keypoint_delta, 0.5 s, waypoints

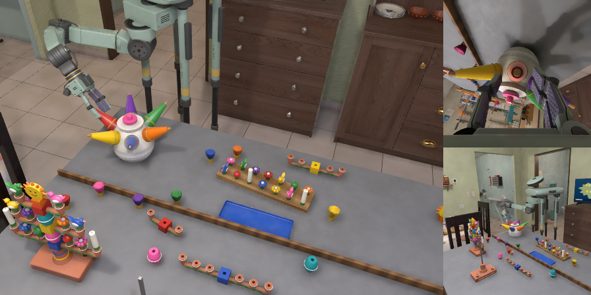R -440 915 1234, 55 78 -30, 21 22 95, 59. Base. Camera 1085, 2 66 75, 100 -3 0

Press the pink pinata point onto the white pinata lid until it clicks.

R465432458491495484446532484 B500500500
